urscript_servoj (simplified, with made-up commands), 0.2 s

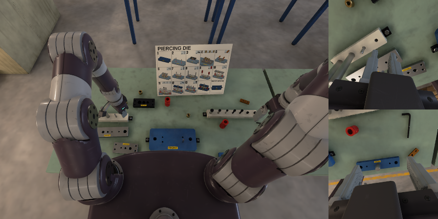R joints 47 18 24 105 0 33 -47, 306 -449 1099, 0 0 -100, 0 -100 0, 94. L joints 5 38 27 102 3 13 -51, 407 215 967, -1 -1 -100, -69 -73 2, 24. Torso joints 865. Base. Head -1 61. Camera 8 -2 1723, 48 -1 -88, -1 -100 0
right: servoj([0.8148, 0.3211, 0.4161, 1.8369, 0.0022, 0.5692, -0.8167])
right: rq_move(0)
left: servoj([0.0846, 0.6662, 0.4743, 1.7859, 0.0554, 0.2245, -0.8970])
left: rq_move(190)
set_torso([0.865])
set_base([0.000, 0.000, 0.0000])
set_head([-0.0119, 1.0658])

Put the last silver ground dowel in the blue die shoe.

right: servoj([0.8148, 0.3215, 0.4162, 1.8366, 0.0009, 0.5687, -0.8156])
left: servoj([0.1890, 0.7313, 0.4537, 1.7070, 0.0081, 0.2514, -1.1820])
set_base([0.000, 0.000, -0.0006])
set_head([-0.0134, 1.0658])
